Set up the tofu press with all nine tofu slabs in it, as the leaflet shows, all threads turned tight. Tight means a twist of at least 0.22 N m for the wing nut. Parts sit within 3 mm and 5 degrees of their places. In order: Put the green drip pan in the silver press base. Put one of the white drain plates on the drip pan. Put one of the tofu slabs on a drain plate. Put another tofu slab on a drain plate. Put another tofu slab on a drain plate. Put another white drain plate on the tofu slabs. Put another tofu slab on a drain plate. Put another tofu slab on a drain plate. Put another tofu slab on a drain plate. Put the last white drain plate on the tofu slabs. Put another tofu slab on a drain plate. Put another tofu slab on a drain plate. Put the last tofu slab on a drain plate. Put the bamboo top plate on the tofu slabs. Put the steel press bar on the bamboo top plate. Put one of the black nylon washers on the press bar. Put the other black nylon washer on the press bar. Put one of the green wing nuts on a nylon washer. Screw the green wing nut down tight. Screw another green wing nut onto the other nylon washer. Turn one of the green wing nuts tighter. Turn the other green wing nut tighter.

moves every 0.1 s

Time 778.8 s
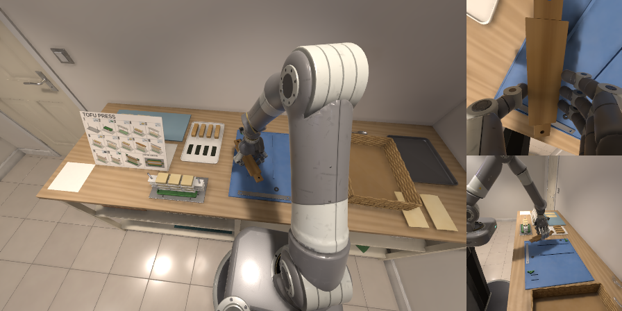C555 R517690375501600505590497543053t500461675i530537678m500537678r470537678e533543313 E510555

R453486486502483499500
R453486486502483499500
R453486486501484499500
R453487486501484499500
R453486486501483499500
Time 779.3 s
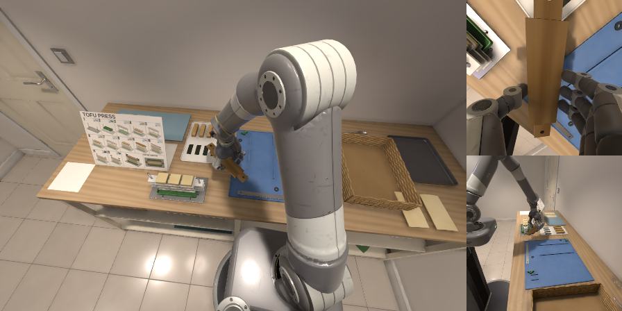C555 R491682367501600509572493569053t500461675i530537678m500537678r470537678e523539305 E510555

R453487486501483499500
R452488486502483499500
R452490486502483499500
R452492486501483498500
R451494486501483498500
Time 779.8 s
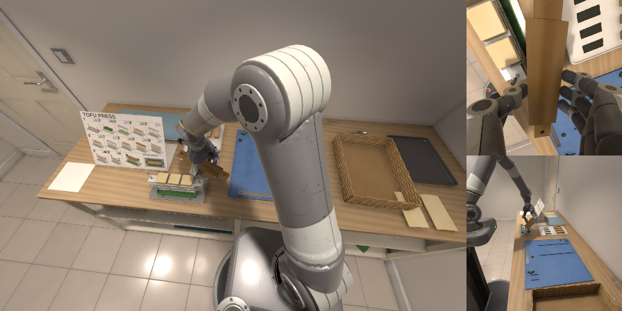C555 R464677360501599512546489588053t500461675i530537678m500537678r470537678e514539300 E510555

R451496486502483498500
R451496485502483498500
R452498485501483498500
R454500486501484498500e481512503
R463501489501488499500
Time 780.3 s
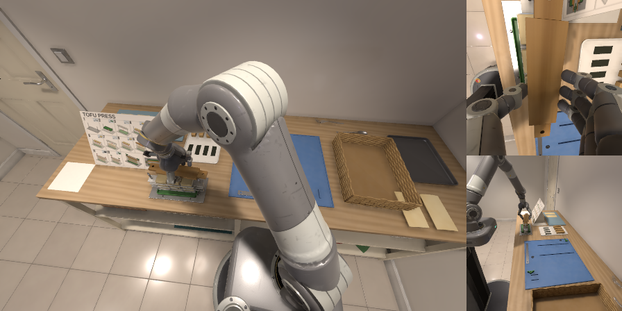C555 R438676352501599515515485598053t500461675i530537678m500537678r470537678e503544300 E510555

R475500493501492499500
R487499496501495500500
hold
hold
R501500500
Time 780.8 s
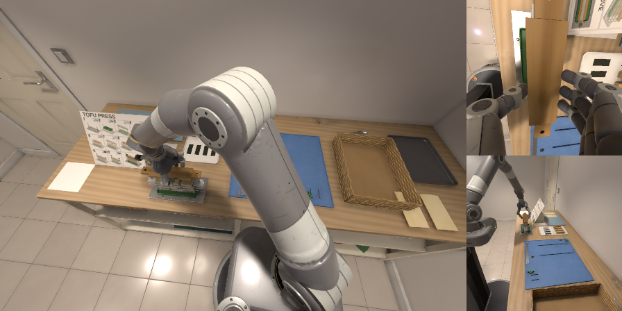C555 R433676351501599516510484598053t500461675i530537678m500537678r470537678e499546300 E510555

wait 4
R501500499
hold
hold
R500499500
R500502500501500500500
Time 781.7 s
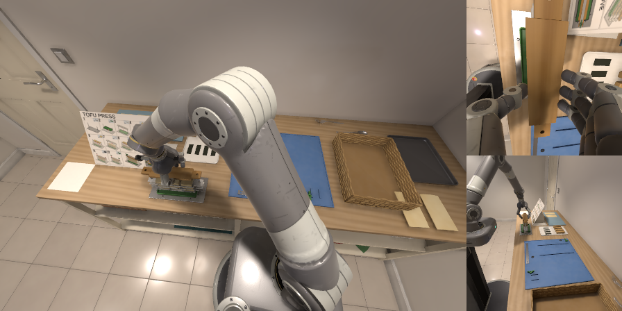C555 R434676350501599516510484598053t500461675i530537678m500537678r470537678e499546300 E510555

R500507499502500500500
R500510498503500500500
R500510499
R501510500t500515497i500492499m500492499r500491499
R501511500t500512498i500493499m500494499r500493499
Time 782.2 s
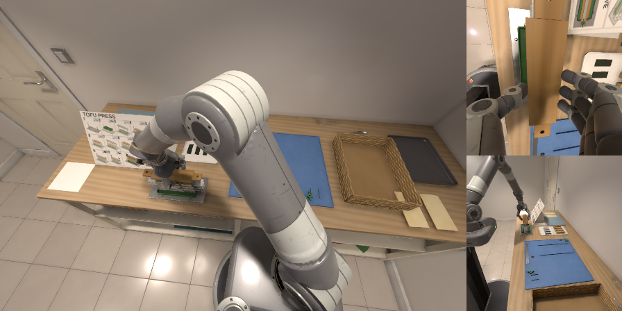C555 R434681350501598519510481598053t500461675i530537678m500537678r470537678e497547300 E510555

R500513500t500509498i500494499m500495499r500494499
R500516499t500508499i500495499m500496499r500495499
R500515500t500504500i500498500m500498500r500498500
R500508500t500501500i500499500m500499500r500499500
R500502500t500499500i500502500m500502500r500502500
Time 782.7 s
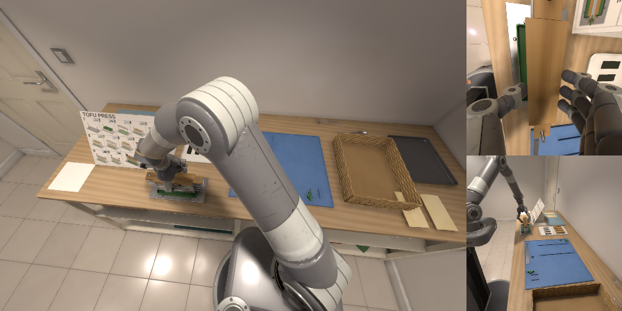C555 R434688350501598519510481598055t500460676i530538678m500538678r470538678e494551302 E510555

Rt500498500i500503500m500503500r500503500
Rt500497500i500504500m500504500r500504500
Rt500497500
hold
R501492500
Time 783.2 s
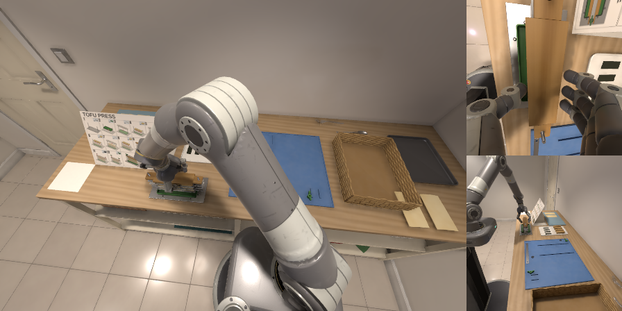C555 R433688350501598519510481598062t500457676i530541678m500542678r470542678e494551302 E510555

R501479500i500501500
R510472499t500499500
R527475497
R541481496499501499500
R549486496498501499500
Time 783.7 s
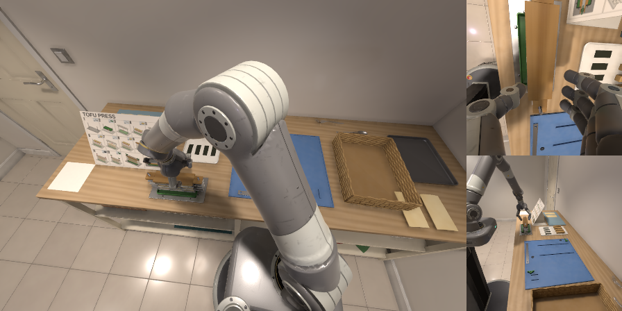C555 R444677349501598519510481598063t500456676i530542678m500542678r470542678e504541297 E510555

R545491496498500500500
R535494496498500500500
R522496497
R509499499
hold
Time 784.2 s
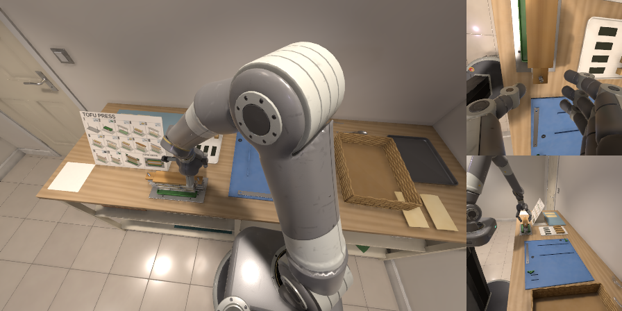C555 R460673347501599517511483598063t500456676i530542678m500542678r470542678e514535293 E510555

hold
hold
Rt500497501i500505501m500503501r500505501
Rt500487504i500520502m500514503r500519502
Rt500468504i500554496m500528503r500554496
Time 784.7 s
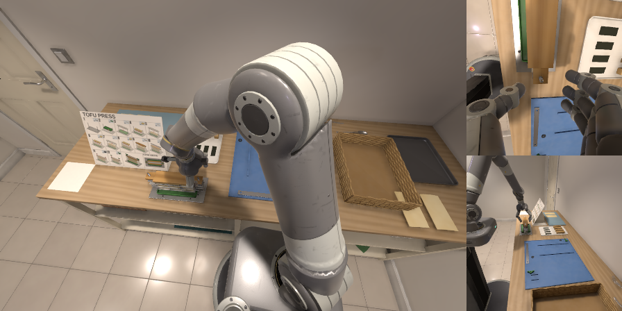C555 R460674347501599517511483598070t500453677i530548679m500546679r470548679e514535293 E510555

Rt500457500i500561490m500541500r500561490
Rt500464497i500559478m500531498r500560478
Ri500530485m500523496r500530485
Rt500490497i500516489r500516489
Rt500495498i500509492r500509493
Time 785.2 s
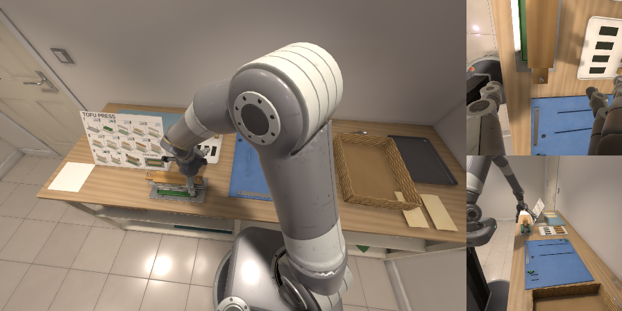C555 R460674347501599517511483598153t500410677i530618662m500589679r470618662e514535293 E510555

hold
R507502500t500507499m500491500
R520507499499500500500t500511500m500488500
R534512497t500511500m500489500
R545516496498501500500t500509499i500501500m500490499
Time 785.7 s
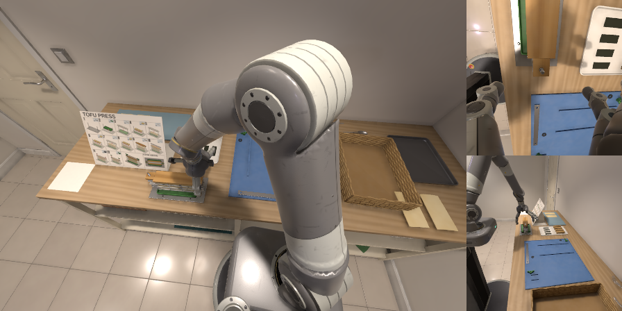C555 R468677347501599516510484598138t500418677i530624657m500579678r470624657e517534293 E510555

R550518495498501500500t500508499m500489499
R551519496498500500500t500507500m500489500
R550519495498500500500t500507500m500488500
R550518495498500500500t500507500m500487500
R551518495498501500500t500507500m500488500
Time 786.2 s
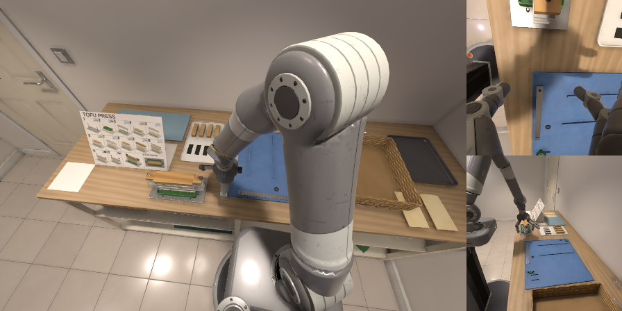C555 R495687344501599512511488599111t500428676i530625657m500562678r470624657e525533296 E510555

R551518496498501500500t500508499m500488500
R550519496497500500500t500508499m500488499
R550519495t500509500m500488495
R550518495498501500500t500509500m500488490
R550518495498501500500t500510500m500486483
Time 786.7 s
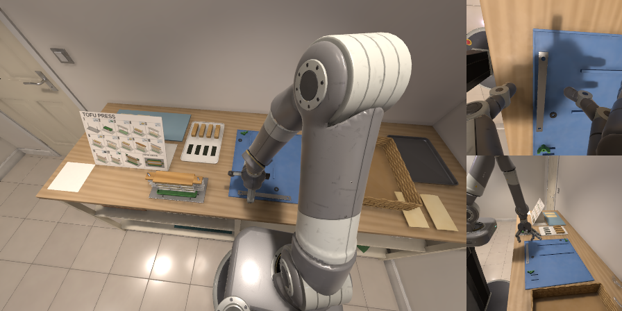C555 R523697341501600508512492599081t500439676i530625657m500543673r470624657e537536304 E510555

R545516496t500510500m500488487
R534513497499500500500t500510500m500489492
R520507498t500512493m500490498
R509503499499500499500t500512489m500494499
R502500500t500512485m500495500
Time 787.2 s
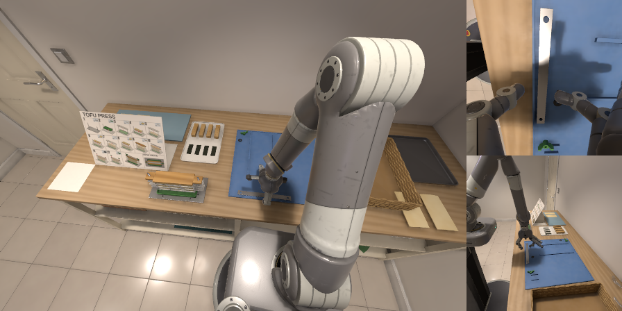C555 R539703340500600505512495599048t500455671i530625657m500526660r470624657e545539309 E510555

Rt500512487m500497500
Rt500510491
Rt500508496
Rt500506499
Rt500505501
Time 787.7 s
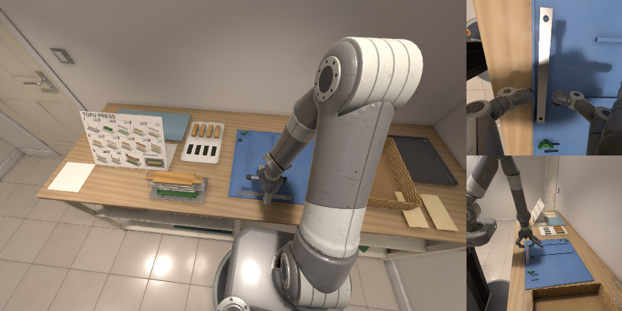C555 R539703340501600505512495599030t500470657i530625657m500523660r470624657e545539309 E510555

R500500501m500499499
Rt500504499i500497502m500496498r500499501
Rt500500499i500499500m500499500r500500499
Rt500502499i500497502m500496499r500499501
Rt500501500i500502498m500502501r500501499
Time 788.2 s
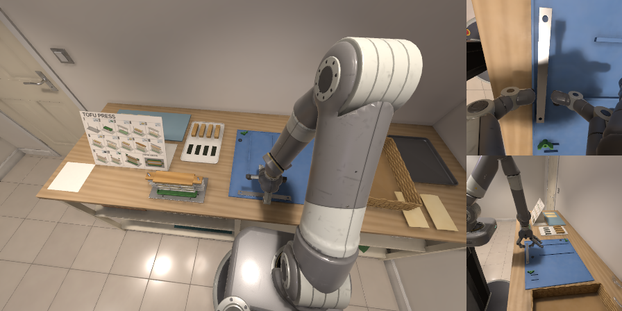C555 R539703340501600505512495599024t500474657i530623658m500521659r470622659e545539309 E510555

R500506501498500501500t500501501i500502499r500504496
R500513501496501501500r500503497
R501518501496501500500
R500518501r500503497
R499516500
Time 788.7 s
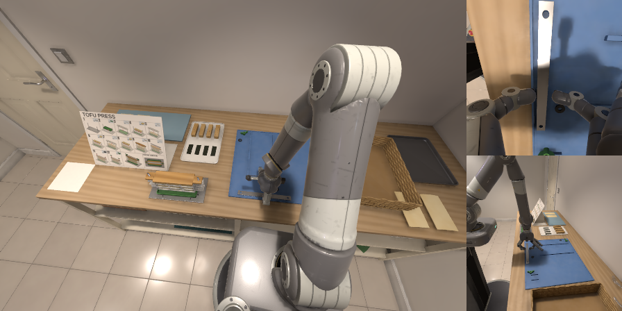C555 R539710340500600500513500599025t500474658i530625657m500523660r470622659e546545317 E510555

R500513500
R501511500
R501508500
R500506499
R499504500
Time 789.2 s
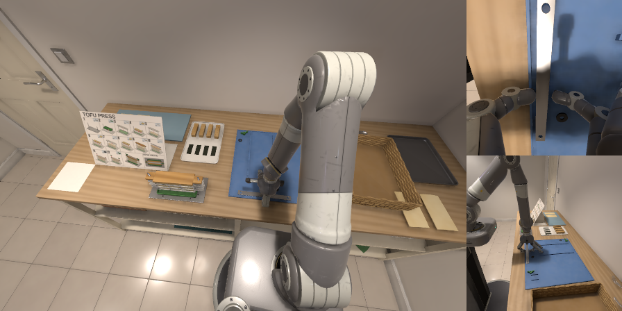C555 R539716341500600500513500599025t500474658i530625657m500523660r470622659e543549322 E510555

R500503500
hold
hold
R500501500t500505500m500495500r500503498
R500501500
hold
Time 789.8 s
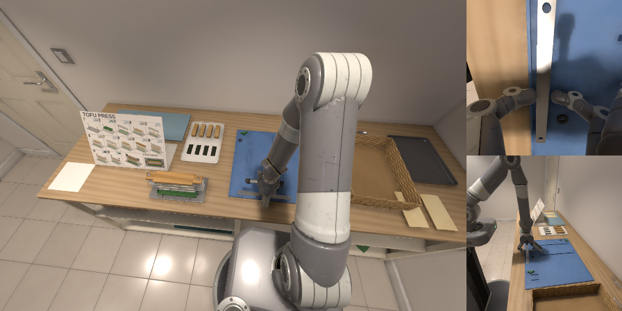C555 R539716341500600500513500599019t500477658i530625657m500520660r470623658e543550323 E510555

Rt500503500m500495500
Rt500498500m500495500
hold
Rt500501499m500496498r500499501
Rt500508496i500496503m500488493r500494505
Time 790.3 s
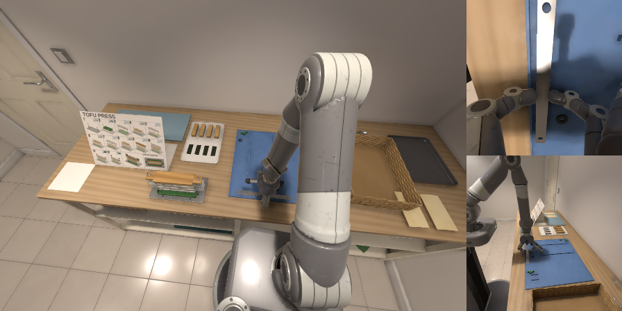C555 R539716341500600500513499599015t500477657i530625657m500515660r470624657e543550323 E510555

Rt500514493i500493506m500480487r500493506
Rt500515492i500493506m500478485r500492506
Rt500516493i500492506m500476485r500492506
Rt500516492i500492506r500492506
Ri500492506r500492505
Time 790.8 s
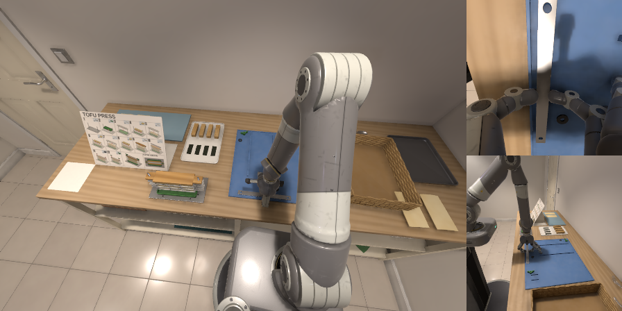C555 R539716341500600500512500599014t500479658i530615665m500516661r470614665e543550323 E510555

Ri500492505m500475484r500492505
Ri500492505r500492505
R500500499i500492505r500492505
R500499498i500492505r500492505
R500498498i500492505r500492505
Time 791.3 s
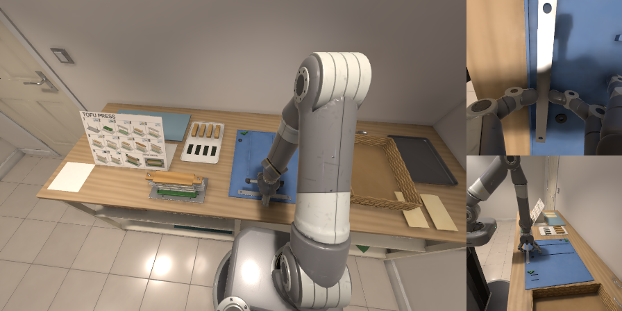C555 R539716341500600502513498599014t500478658i530610669m500516661r470609669e542550322 E510555

R500496498i500492505r500492505
R500494499i500492505m500476484r500492505
R500492500i500493504r500491504
R500489501
R500487500r500495502
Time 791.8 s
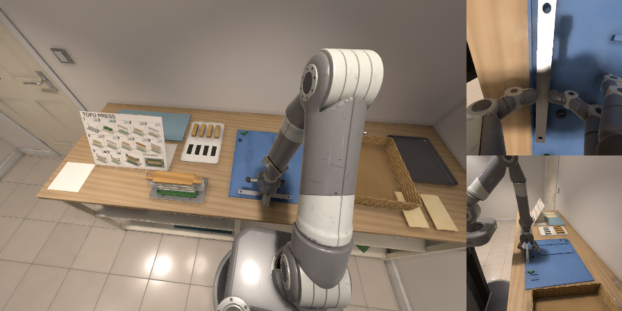C555 R539712340500600501513499599014t500478659i530600674m500515661r470597675e544547319 E510555

R500485500e512490488
R500485500i500498501r500498501
R501489501
R500495500
hold
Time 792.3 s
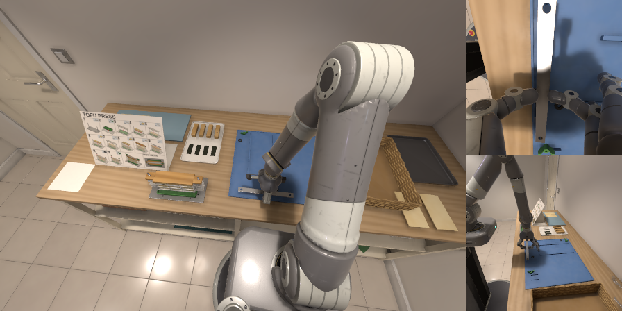C555 R539707341500600501513499599014t500478659i530598675m500515661r470595676e548543314 E510555

hold
hold
R489490501
R477480502499499500500
R467472503
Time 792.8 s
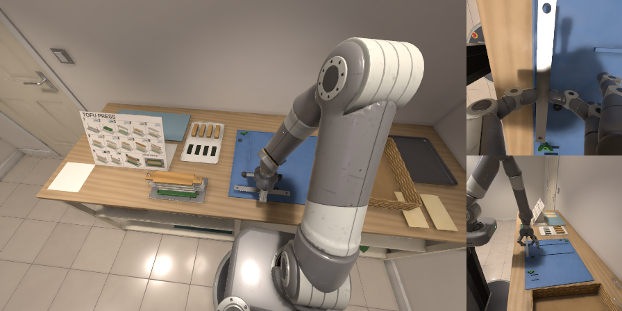C555 R532701341501600500512500599014t500478659i530598675m500515661r470594676e547540311 E510555

R462468504499500501500
R459466505498500501500
R459467504
R456469505
R454472505498499501500
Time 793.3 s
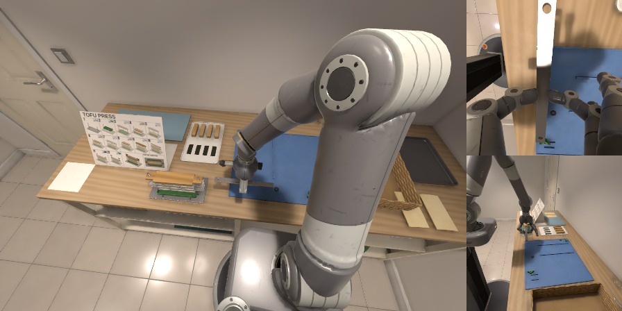C555 R509683344500600498512502599014t500478659i530598675m500515661r470594676e541533299 E510555

R453477505
R451482506498500501500
R448487505498500501500
R448491506
R448496506499499501500
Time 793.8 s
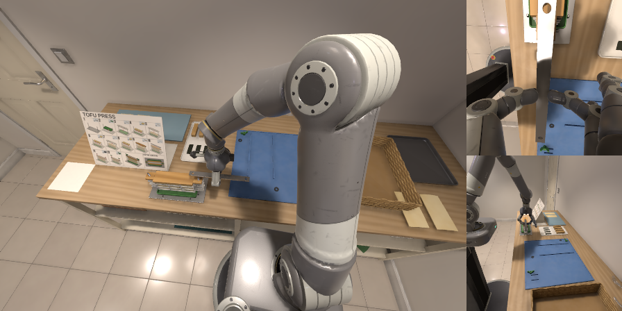C555 R481676347499600495511505599014t500478659i530598675m500515661r470594676e532535301 E510555

R448499506499499501500t500517489i500499500m500477485
R447501506499500501500
R447502505499500501500e476519520
R447502505499499501500i500498501
R448501506499499501500
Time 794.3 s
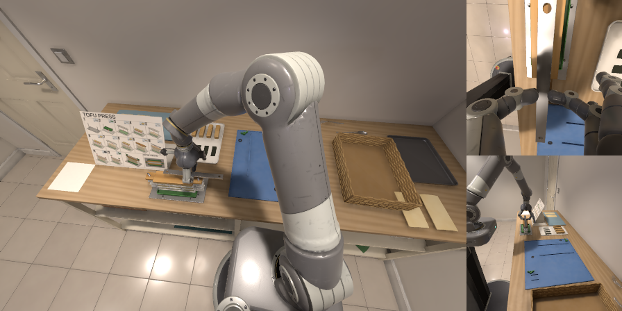C555 R452677350499600492510508599014t500478659i530596676m500515661r470594676e518545312 E510555

R448501505499500501500
R450502505499500501500
R459502504
R472501503
R486499502
